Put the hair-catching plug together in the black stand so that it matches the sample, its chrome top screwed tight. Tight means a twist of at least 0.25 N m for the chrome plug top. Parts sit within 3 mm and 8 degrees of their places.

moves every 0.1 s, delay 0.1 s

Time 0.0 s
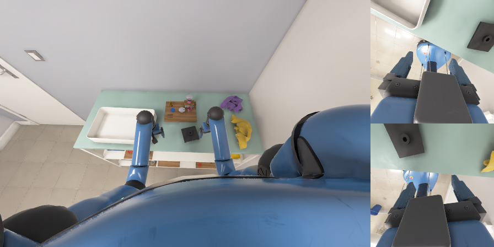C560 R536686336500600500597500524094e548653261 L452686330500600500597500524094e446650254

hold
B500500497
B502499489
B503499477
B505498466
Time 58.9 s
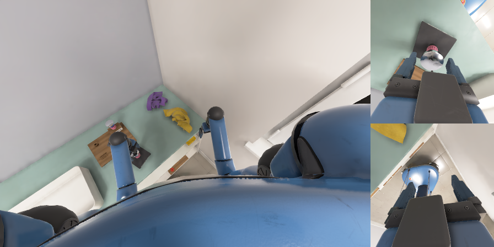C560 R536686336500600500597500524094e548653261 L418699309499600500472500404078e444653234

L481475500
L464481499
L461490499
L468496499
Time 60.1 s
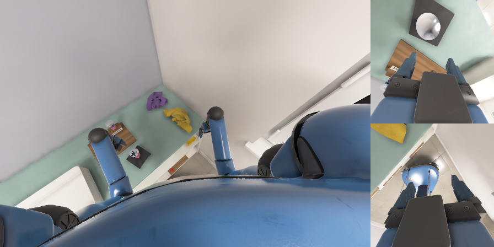C560 R536686336500600500597500524094e549653261 L401690309499600500472500404078e439652241

hold
hold
hold
hold
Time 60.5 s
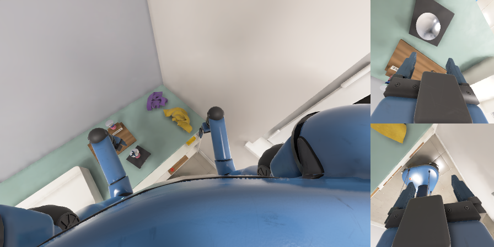C560 R536686336500600500597500524094e548653261 L401690309499600500472500404078e439652241

hold
hold
hold
hold
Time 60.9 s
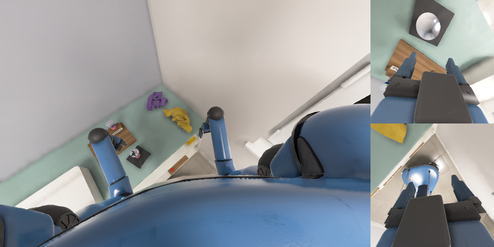C560 R536686336500600500597500524094e549653261 L401690309499600500472500404078e439652241

hold
hold
hold
hold
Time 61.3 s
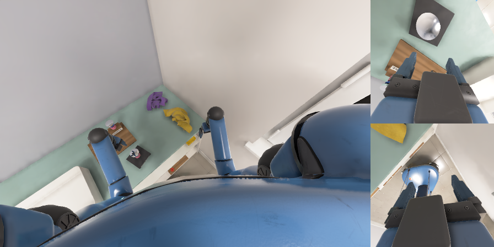C560 R536686336500600500597500524094e548653261 L401690309499600500472500404078e439652241

done
